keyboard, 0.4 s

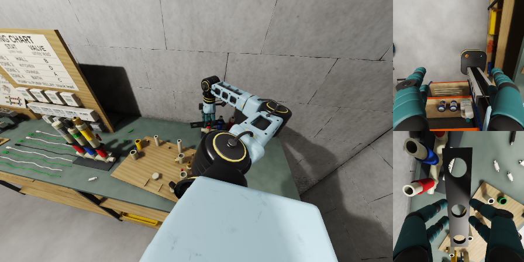R 64 474 586, -1 100 -1, 16 -1 -99, 36, tips 18 -26 130, 19 26 130, -19 27 131, -19 -26 131. L -301 267 -269, 0 100 0, 27 0 96, 112, tips 19 66 131, 19 -66 131, -19 -66 131, -19 66 131. Base. Head -74 43. Camera 663, 0 68 73, 100 0 0

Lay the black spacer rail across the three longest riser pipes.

R> d63 r7 w63 e14 x14
